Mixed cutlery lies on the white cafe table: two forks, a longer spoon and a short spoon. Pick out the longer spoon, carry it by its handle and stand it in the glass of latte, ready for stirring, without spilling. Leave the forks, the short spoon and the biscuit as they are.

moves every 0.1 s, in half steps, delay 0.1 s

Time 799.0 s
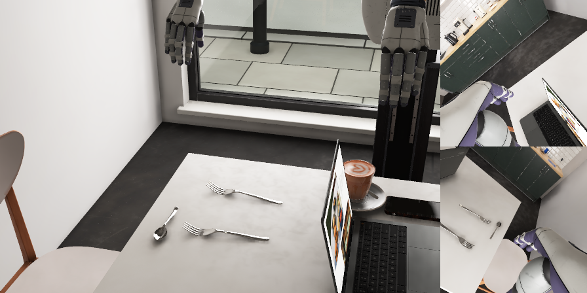C529 R478632603500600500470500405096t515488623i521606624m504606625r487607622l472604602e523526668 L569612500500600500530500595096t515512623i521394624m504394625r487393622l472396602e654595528

hold
Rm500498500
Ri498500500m500481499r500489501l500498501
Ri496500500m500456485r500458494l502476507
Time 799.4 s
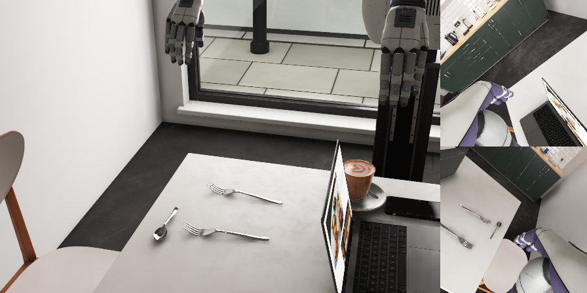C529 R478632603500600500470500405096t515488623i521606624m504602625r487605622l472604602e523526668 L569612500500600500530500595096t515512623i521394624m504394625r487393622l472396602e654595528

Ri495500500m502444462r502436467l506446496
Rm502457456r503448447l507438468
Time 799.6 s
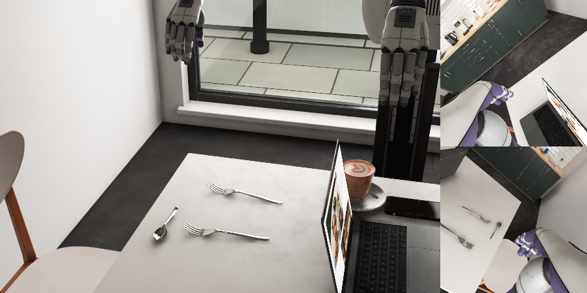C529 R478632603500600500470500405087t515488623i518605624m504574618r487579621l473591608e523526668 L569612500500600500530500595096t515512623i521394624m504394625r487393622l472396602e654595528

Ri498500500m502481468r502475455l504461454
Rm501495486r501496478l501488464
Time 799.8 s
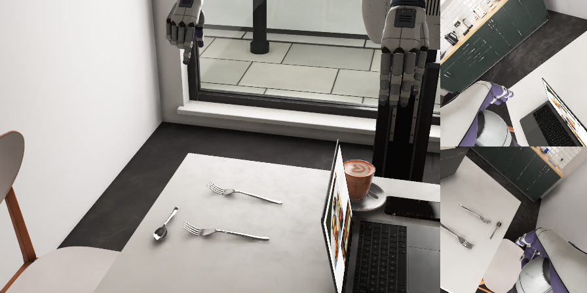C529 R478632603500600500470500405072t515488623i516604624m506545586r490540581l478542588e523526668 L569612500500600500530500595096t515512623i521394624m504394625r487393622l472396602e654595528

Rm500499493l500500483
Rm500500495r500500495l501500494
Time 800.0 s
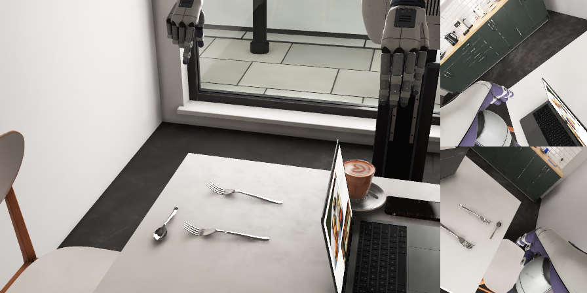C529 R478632603500600500470500405071t515488623i516605624m506544579r490540571l478539564e523526668 L569612500500600500530500595096t515512623i521394624m504394625r487393622l472396602e654595528

hold
R492502499498504501500r500500498
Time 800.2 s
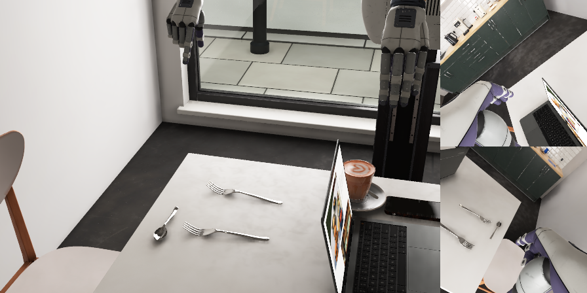C529 R478632603500600500470500405072t515488623i516605624m506544575r490540568l479539561e523526668 L569612500500600500530500595096t515512623i521394624m504394625r487393622l472396602e654595528

R482504496494508502500r500501499
R468508494491514505500
